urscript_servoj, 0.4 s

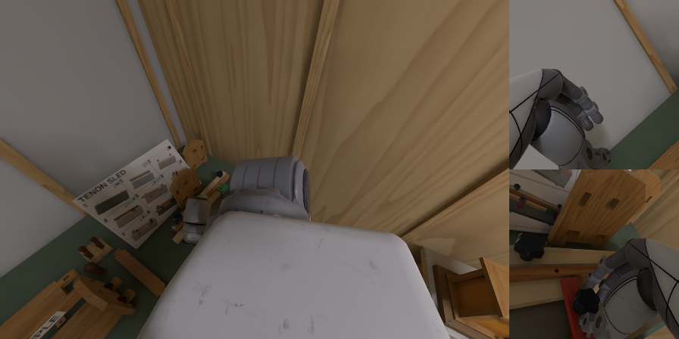R joints -20 14 -7 126 -23 -91 66, 355 -424 903, 0 0 -100, 46 -89 0, 25, tips 15 31 134, 28 75 136, 7 70 135, -11 47 61. L joints 44 48 -40 118 38 -55 35, 692 118 1202, 33 -23 -91, -75 52 -41, 32, tips 15 -27 134, 25 -75 135, 7 -74 135, -11 -75 131. Torso joints 890. Base. Head -81 46. Camera 67 -81 1590, 11 -69 -72, -99 -16 0
servoj([-0.3411, 0.2392, -0.1173, 2.1959, -0.3938, -1.5798, 1.1515]) # right
rq_move(194) # right
set_thumb([0.015, 0.031, 0.134]) # right
set_index([0.028, 0.075, 0.136]) # right
set_middle([0.007, 0.070, 0.135]) # right
set_ring([-0.011, 0.047, 0.061]) # right
servoj([0.7737, 0.8384, -0.6987, 2.0532, 0.6606, -0.9609, 0.6082]) # left
rq_move(177) # left
set_thumb([0.015, -0.027, 0.134]) # left
set_index([0.025, -0.075, 0.135]) # left
set_middle([0.007, -0.074, 0.135]) # left
set_ring([-0.011, -0.075, 0.131]) # left
set_torso([0.890])
set_base([0.000, 0.000, 0.0000])
set_head([-1.4151, 0.8001])

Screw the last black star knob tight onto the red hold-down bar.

servoj([-0.3347, 0.2312, -0.1157, 2.1931, -0.4005, -1.5944, 1.1593]) # right
rq_move(186) # right
set_thumb([0.015, 0.029, 0.134]) # right
set_index([0.027, 0.076, 0.136]) # right
set_middle([0.007, 0.071, 0.135]) # right
set_base([0.000, 0.000, 0.0005])
set_head([-1.4130, 0.8004])
